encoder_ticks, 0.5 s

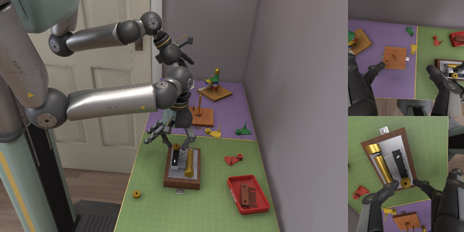R joints 3 -8 -19 92 -42 -100 -108, 421 -11 84, 0 0 -100, -98 19 0, 30, tips 0 -25 145, 23 95 135, 0 23 147, -23 102 129. L joints -22 3 -14 134 39 -74 63, 436 219 210, 57 0 -82, 1 -100 1, 93, tips 0 56 145, 23 -102 129, 0 -55 146, -23 -102 129. Torso joints 924. Base. Camera 465 -706 666, -7 83 -56, 99 10 3
2083,1954,1827,3090,1572,911,824,30,0,-25,145,23,95,135,0,23,147,-23,102,129,1802,2078,1892,3569,2494,1201,2760,93,0,56,145,23,-102,129,0,-55,146,-23,-102,129,924,0,0,2048

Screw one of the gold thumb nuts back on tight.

2083,1952,1831,3090,1572,908,446,20,0,-21,145,23,102,129,0,18,147,-23,102,129,1802,2085,1889,3570,2491,1199,2770,93,0,57,145,23,-102,130,0,-55,146,-23,-102,130,924,0,0,2048
